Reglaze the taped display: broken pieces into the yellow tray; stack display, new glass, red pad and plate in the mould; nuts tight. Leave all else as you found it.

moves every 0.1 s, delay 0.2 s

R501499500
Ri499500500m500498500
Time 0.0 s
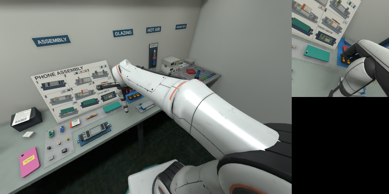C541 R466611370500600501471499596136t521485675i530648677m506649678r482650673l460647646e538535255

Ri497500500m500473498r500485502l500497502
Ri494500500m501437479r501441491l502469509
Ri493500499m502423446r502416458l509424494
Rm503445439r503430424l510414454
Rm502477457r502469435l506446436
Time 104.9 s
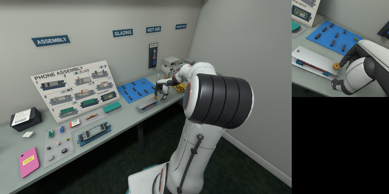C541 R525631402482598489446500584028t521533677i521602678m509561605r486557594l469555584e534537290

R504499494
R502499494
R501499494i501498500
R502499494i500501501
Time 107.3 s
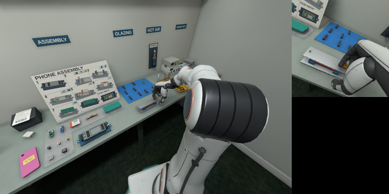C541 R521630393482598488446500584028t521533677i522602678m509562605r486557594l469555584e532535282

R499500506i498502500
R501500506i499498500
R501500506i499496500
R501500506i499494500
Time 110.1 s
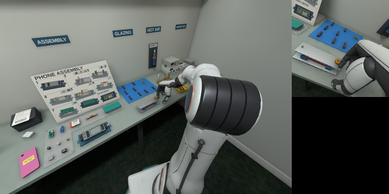C541 R528631397482598489446500584025t521533677i522596677m509562605r486557594l469555584e533536287

R495499495i499507501
R494499496i499507501
R494499497i499508501
R494499498i499508501
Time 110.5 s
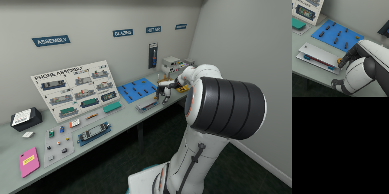C541 R527631394482598489447500585025t521533677i522597677m509562605r486557594l469555584e533535283

R494499498i499508501
R493500499i499509501
R492500500
R493499501i499510502
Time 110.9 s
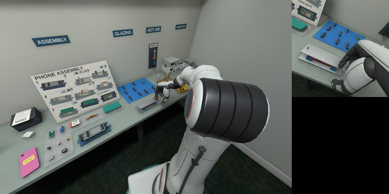C541 R525631393482598489447500585026t521533677i522598677m509562605r486557594l469555584e533535282

R493499502i499511502
R494499504i499512502
R495499505i498512501
R497500506i498509500
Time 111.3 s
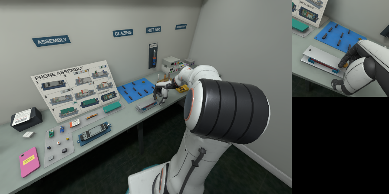C541 R522630392482598488446500584027t521533677i522600679m509562605r486557594l469555584e532535281

R497500506
R497500507i498506500
R499499507
R501499507i497506500
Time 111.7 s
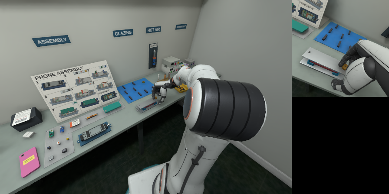C541 R520631394482598488446500584028t521533677i522603678m509562605r486557594l469555584e532535282

R502499508
R502500508i498502500
R503500506i499498500
R504500505i499496500
